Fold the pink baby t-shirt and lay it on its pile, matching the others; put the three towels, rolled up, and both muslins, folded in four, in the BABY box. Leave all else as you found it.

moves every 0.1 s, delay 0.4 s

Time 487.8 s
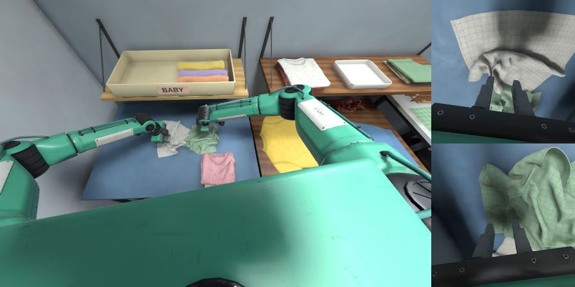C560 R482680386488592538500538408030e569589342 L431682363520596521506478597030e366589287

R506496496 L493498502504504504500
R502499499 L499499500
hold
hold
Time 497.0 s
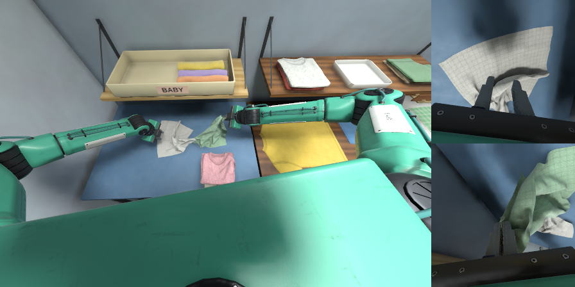C560 R511658385443565551484552416003e619580326 L420679367509593535530464588030e362584284

R497522502498502489500
R496527505498503487500e469497521
R496527506498504487500e467499520
R496526507498503488500e467503517
R495525508497503488500
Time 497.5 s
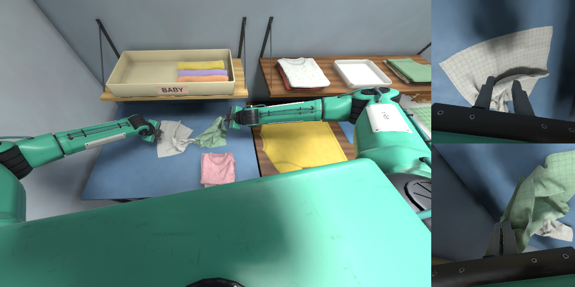C560 R510661386447568551486552416003e617580328 L420679367509593535530464588030e361584284

R495525510497503488500
R495525511498503488500
R494526514497503487500
R493527515497503487500
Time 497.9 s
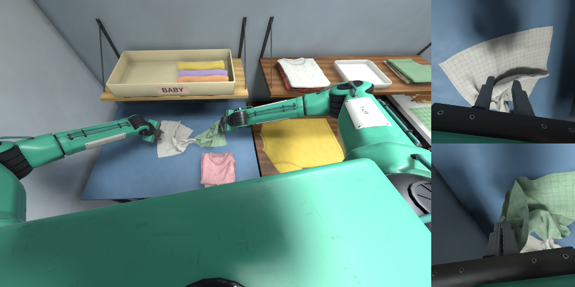C560 R508674389463578550492551414003e605580335 L421679367509593535530464588030e362584284

R493524518497503489500
R494521519497502490500
R496517518498502492500
R497513517499502494500e466509500
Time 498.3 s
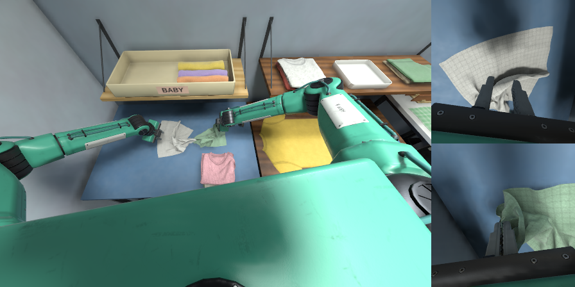C560 R506686395481586548498548412003e588582341 L420679367509593535530464588030e362584284

R498509517499501495500
R498505515
R499503508500500499500
hold
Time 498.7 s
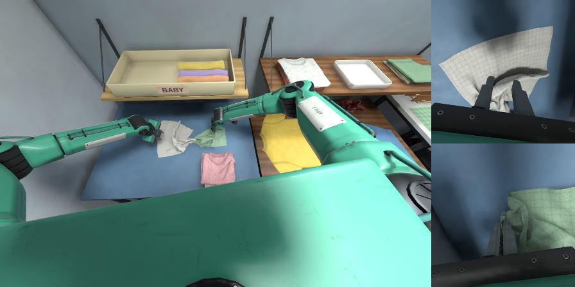C560 R503695404495589544501545410003e571587343 L421679366509593535530464588030e362584284

hold
hold
hold
R501498499500500500532
